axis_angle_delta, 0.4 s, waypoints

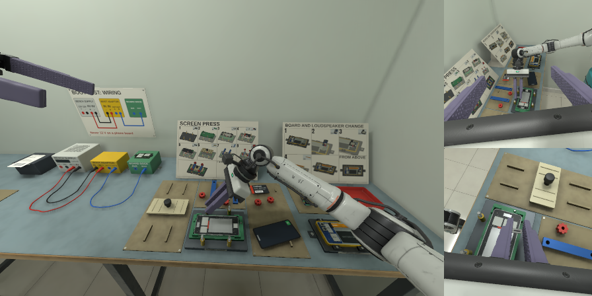R 520 -16 78, 2 63 -78, 100 -3 0, 19. L 462 217 471, 12 -92 -38, -99 -14 3, 128. Base. Camera 160 -12 506, 87 -12 -48, -13 -99 0

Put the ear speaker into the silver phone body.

right position: -2.3 4.5 -2.7; rotation: 0.04 0.05 -1.00 8.2; gripper: 1.7
left position: 0.0 0.0 0.0
base: 0.0 0.0 0.0
